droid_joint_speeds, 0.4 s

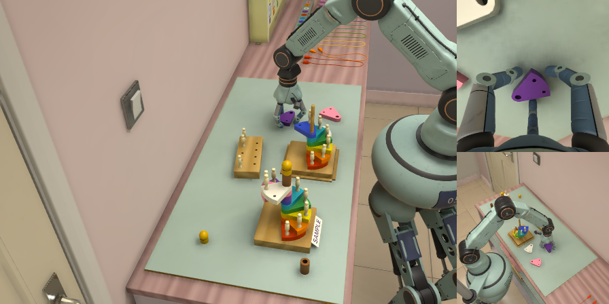R joints 140 48 99 10 41 -22, -441 -338 26, 0 0 -100, -59 -81 0, 66, tips 0 -28 147, 27 16 147, -55 31 147. Torso joints 205. Base. Camera 797 -948 978, -75 23 -62, 35 94 -7

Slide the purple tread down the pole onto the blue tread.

[0.00, 0.00, 0.00, 0.00, 0.00, 0.00, 0.63, 0.000, 0.021, 0.000, -0.014, -0.007, 0.000, 0.014, -0.009, 0.000, 0.000, 0.000, 0.000, 0.000]
